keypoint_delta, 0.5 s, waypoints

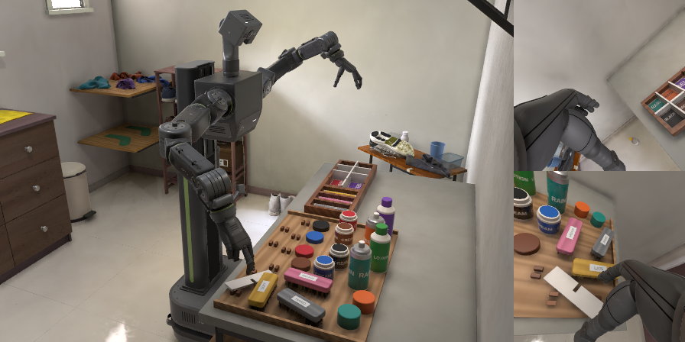R -45 635 1001, -5 96 29, 61 26 -75, 81, tips 12 -8 104, 20 86 105, 5 88 106, -8 34 55, -18 32 50. L 378 389 1932, 0 100 0, -92 0 39, 81, tips 13 10 103, 18 -89 104, 3 -90 105, -11 -90 102, -24 -88 86. Base. Camera 734, 0 37 93, 100 0 0

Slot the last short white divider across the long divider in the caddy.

R508506539521535411478485444t500517501i500485500m500484500r500500500l500500500 L500500500
